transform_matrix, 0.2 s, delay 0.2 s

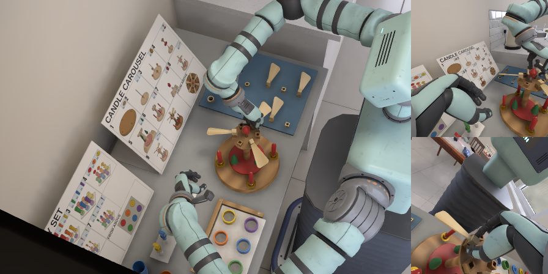R 355 -39 1021, -1 -1 -100, -95 31 0, 10, tips 14 24 105, 14 55 106, 6 37 55. L 424 198 1068, -34 -51 -79, -84 55 1, 16, tips 13 -25 105, 18 -54 105, 3 -53 105. Base. Camera 105 699 2453, 23 -41 -89, -93 -35 -8
right matrix: -0.314 -0.949 -0.007 0.355 -0.949 0.314 -0.006 -0.039 0.008 0.005 -1.000 1.021; gripper: 0.010; thumb: 0.014 0.024 0.105; index: 0.014 0.055 0.106; middle: 0.006 0.037 0.055
left matrix: -0.428 -0.838 -0.339 0.424 -0.664 0.545 -0.512 0.198 0.613 0.006 -0.790 1.068; gripper: 0.016; thumb: 0.013 -0.025 0.105; index: 0.018 -0.054 0.105; middle: 0.003 -0.053 0.105
base: 0.000 0.000 0.000

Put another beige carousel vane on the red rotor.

right matrix: -0.314 -0.949 -0.007 0.355 -0.949 0.314 -0.006 -0.040 0.007 0.005 -1.000 1.030; thumb: 0.013 0.023 0.105; index: 0.013 0.056 0.106; middle: 0.005 0.037 0.062
left matrix: -0.427 -0.838 -0.339 0.424 -0.664 0.545 -0.511 0.198 0.613 0.006 -0.790 1.068; gripper: 0.017; index: 0.018 -0.053 0.106
